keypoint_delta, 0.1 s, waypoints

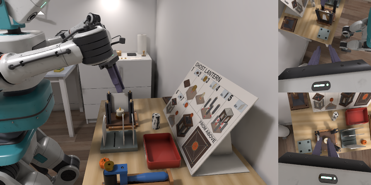R -86 313 769, 32 94 -5, -18 0 -98, 22. L -200 265 1021, 22 91 -35, -86 0 -52, 36. Camera 469, 0 40 92, 100 0 0

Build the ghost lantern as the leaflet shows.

R526491463489505481465505489 L501500499499500500499501501
